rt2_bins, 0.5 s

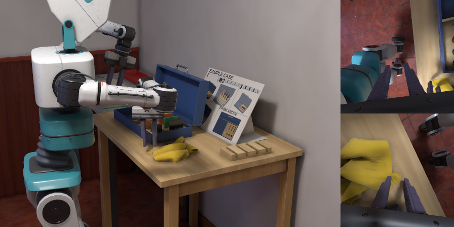R 381 37 42, 3 -2 -100, -89 46 -4, 31. L 256 197 240, -29 -5 -96, 94 15 -30, 34. Base. Camera -71 -1671 744, 29 91 -31, 95 -30 0

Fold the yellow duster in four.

0 124 128 106 127 126 99 194 128 128 128 128 128 128 188 128 128 128
